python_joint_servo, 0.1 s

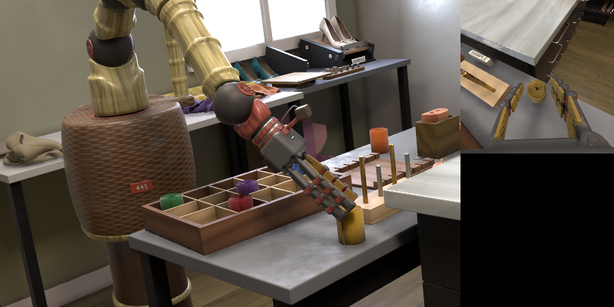R joints -11 48 34 49 66 32 83, 866 300 84, 39 57 -72, 82 -57 -1, 64. Torso joints 280. Camera 2051 -202 498, -95 24 -23, 27 95 -14
arm.servo_j([-0.191, 0.841, 0.596, 0.847, 1.152, 0.562, 1.445])
arm.gripper.move(0.064)
torso.move(0.280)

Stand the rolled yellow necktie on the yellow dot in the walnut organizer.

arm.servo_j([-0.192, 0.845, 0.599, 0.843, 1.159, 0.560, 1.438])
